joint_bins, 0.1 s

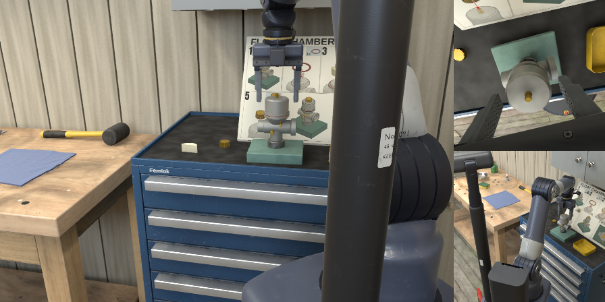R joints 11 31 72 0 78 19, 533 -93 150, 0 0 -100, -51 -86 0, 74. Torso joints 551. Base. Camera -320 378 366, 87 -35 -34, -38 -93 -2

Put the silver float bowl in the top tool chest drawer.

128 129 130 128 125 128 172 128 128 128 128
